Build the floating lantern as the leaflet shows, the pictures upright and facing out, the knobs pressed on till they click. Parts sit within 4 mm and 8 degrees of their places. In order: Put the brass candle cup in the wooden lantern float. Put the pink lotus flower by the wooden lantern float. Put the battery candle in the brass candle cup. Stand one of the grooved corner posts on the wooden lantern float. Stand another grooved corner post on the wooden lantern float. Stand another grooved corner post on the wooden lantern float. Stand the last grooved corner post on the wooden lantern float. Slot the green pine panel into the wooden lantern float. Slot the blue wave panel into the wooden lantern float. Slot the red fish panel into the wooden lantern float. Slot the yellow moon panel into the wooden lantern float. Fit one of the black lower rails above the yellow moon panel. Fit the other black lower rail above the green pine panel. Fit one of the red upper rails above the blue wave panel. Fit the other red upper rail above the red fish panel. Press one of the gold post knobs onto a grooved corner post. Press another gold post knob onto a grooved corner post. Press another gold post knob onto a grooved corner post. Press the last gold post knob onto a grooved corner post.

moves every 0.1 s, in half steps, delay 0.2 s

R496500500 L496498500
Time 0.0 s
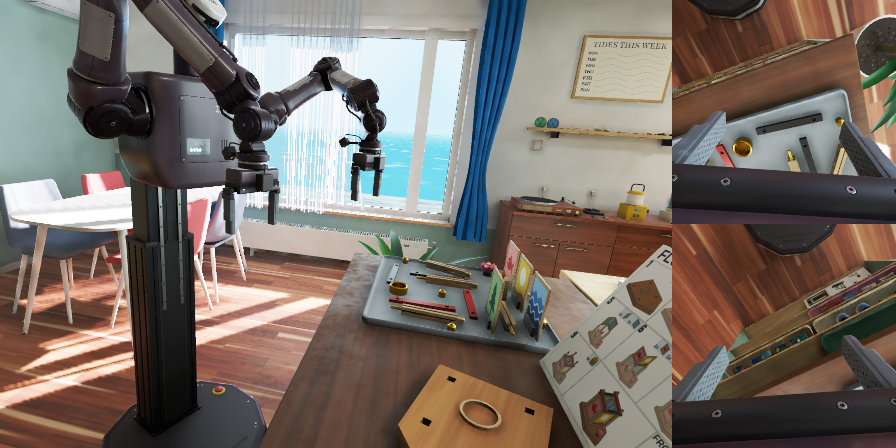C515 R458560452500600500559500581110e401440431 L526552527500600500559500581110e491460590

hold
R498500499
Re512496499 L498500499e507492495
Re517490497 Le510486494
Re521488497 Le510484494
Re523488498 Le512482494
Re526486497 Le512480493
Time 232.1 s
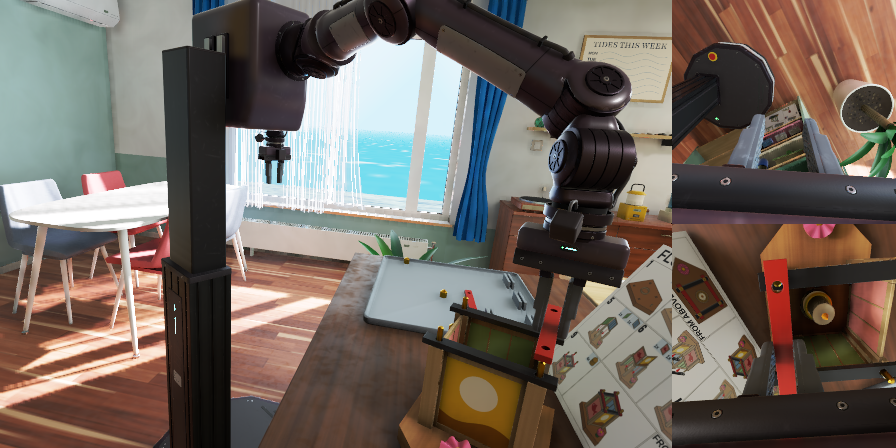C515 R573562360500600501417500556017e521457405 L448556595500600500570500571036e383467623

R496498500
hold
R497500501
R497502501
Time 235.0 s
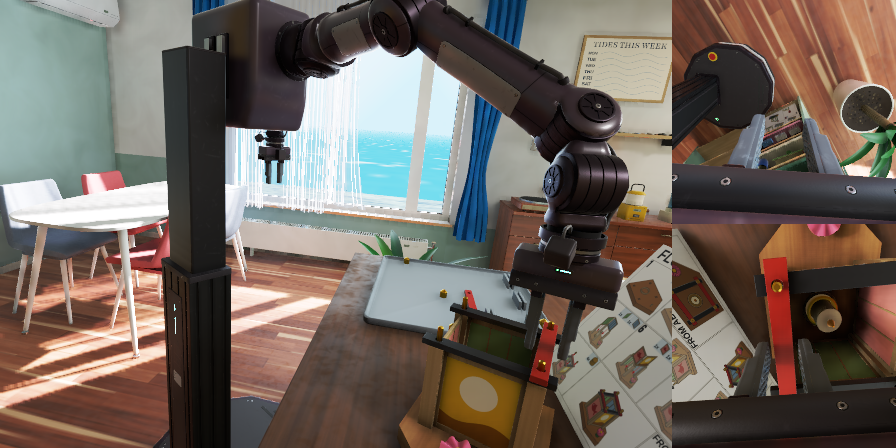C515 R573568360500600500417500555027e523461406 L448557595500600500570500571036e383467623

hold
R496498500
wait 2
R497494501
R497482501
R498470508
R503462544500496500500
R510460585500492500500
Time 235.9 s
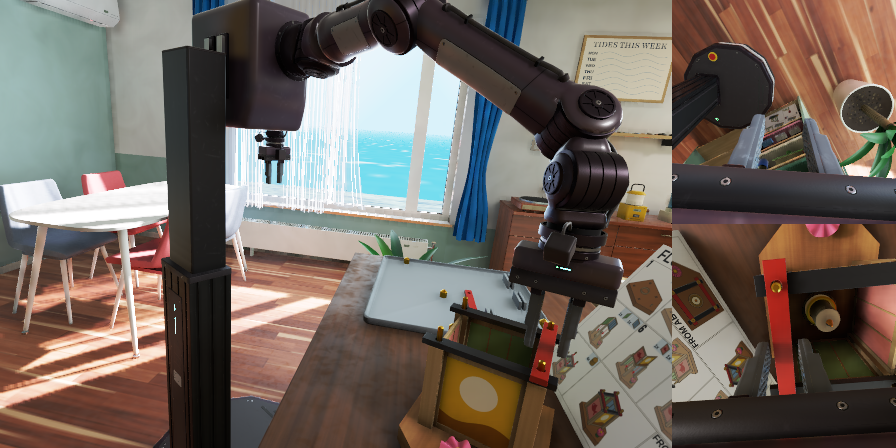C515 R573567360500600500417500555027e522460406 L448557595500600500570500571036e383467623

R516476610500490500500
R519498622500490500500
R520516625502490501500
R521526623502488501500
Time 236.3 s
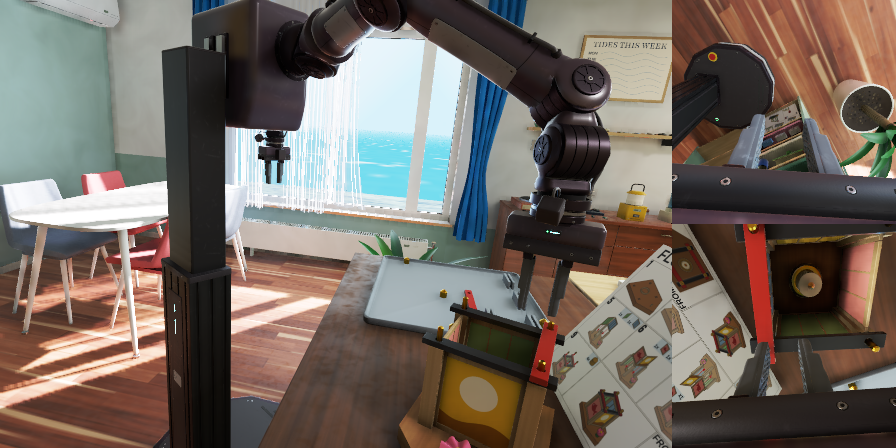C515 R575560376500600500414500551027e515452404 L447557595500600500570500571036e383467623

R520534620500486500500e523520507
R518538620500488500500
R518540620503488499500
R517540617501488498500
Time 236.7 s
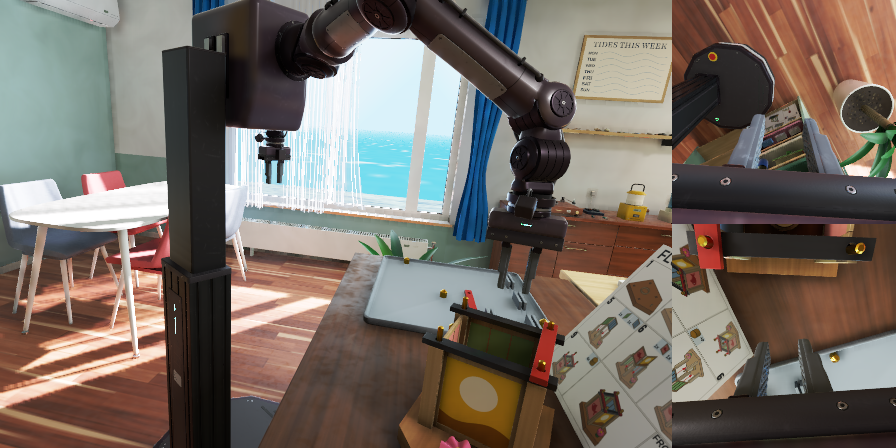C515 R581567407500600499409500542027e520455405 L448557595500600500570500571036e384467623

R517540617500488500500
R518540620500486500500
R518542620500488500500
R517542617500488500500
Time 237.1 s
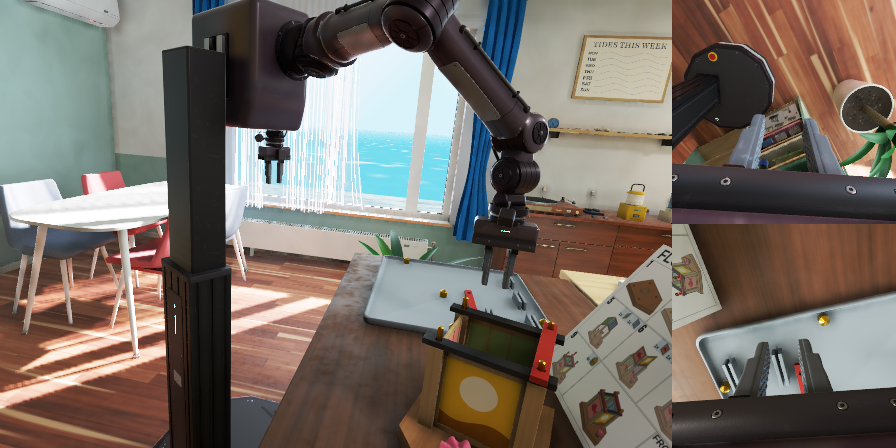C515 R586576433500600500406500533027e533460413 L448557595500600500570500571036e383467623

R517540617501488498500
R517540612501490498500
R513538588500494500500
R508534562500496500500
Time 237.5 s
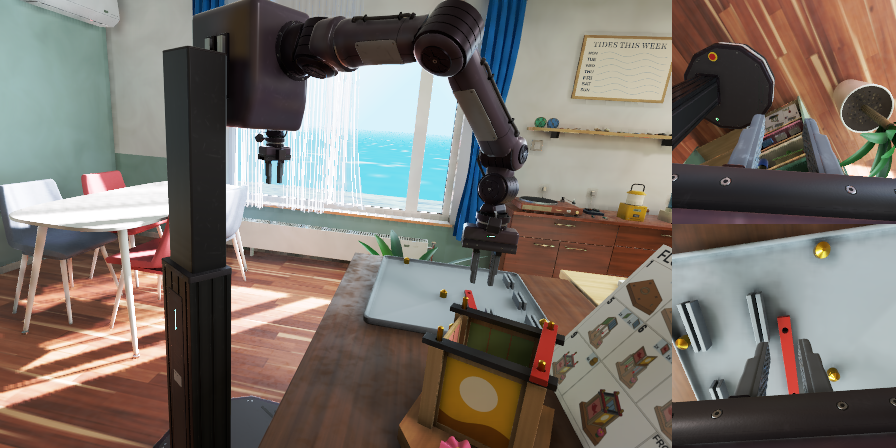C515 R590586460500600500403500524027e548467427 L448557595500600500570500571036e383467623

R502520532
R498508508
hold
hold
